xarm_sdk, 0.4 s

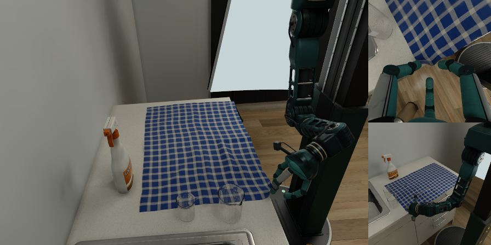R 246 361 19, 47 0 -88, -78 -47 -42, 42, tips 0 -29 153, 25 15 152, -25 15 152. Camera 548 929 688, -1 -83 -56, -100 5 -5
arm.set_servo_cartesian([245.6, 361.1, 19.1, -154.6, -12.8, -64.7])
arm.set_gripper_position(240)
arm.move_thumb(0.0, -28.8, 152.7)
arm.move_index(25.5, 14.7, 152.4)
arm.move_middle(-25.4, 14.7, 152.3)

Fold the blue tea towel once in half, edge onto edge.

arm.set_servo_cartesian([225.4, 363.9, 40.2, -154.7, -12.8, -64.7])
arm.set_gripper_position(227)
arm.move_thumb(0.0, -27.8, 152.7)
arm.move_index(24.5, 13.7, 152.4)
arm.move_middle(-24.4, 14.7, 152.3)
